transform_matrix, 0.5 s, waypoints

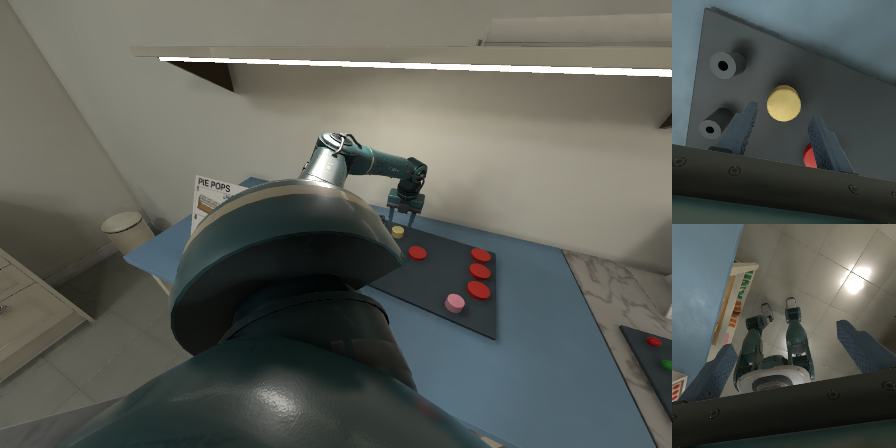R 327 -131 403, 0 0 -100, 0 -100 0, 110. L 432 636 78, 4 9 -100, 81 -59 -2, 57. Base. Head 75 39. Camera 51 83 572, 20 76 -62, 97 -25 0
right matrix: 1.000 0.000 0.001 0.327 0.000 -1.000 0.002 -0.131 0.001 -0.002 -1.000 0.403; gripper: 0.110
left matrix: 0.588 0.808 0.040 0.432 0.803 -0.589 0.091 0.636 0.097 -0.022 -0.995 0.078; gripper: 0.057
base: 0.000 0.000 0.000
head: 1.316 0.674

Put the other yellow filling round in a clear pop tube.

right matrix: 1.000 0.000 0.000 0.327 0.000 -1.000 0.003 -0.131 0.000 -0.003 -1.000 0.403
left matrix: 0.587 0.809 0.043 0.434 0.804 -0.588 0.091 0.637 0.099 -0.018 -0.995 0.065; gripper: 0.053
head: 1.314 0.674
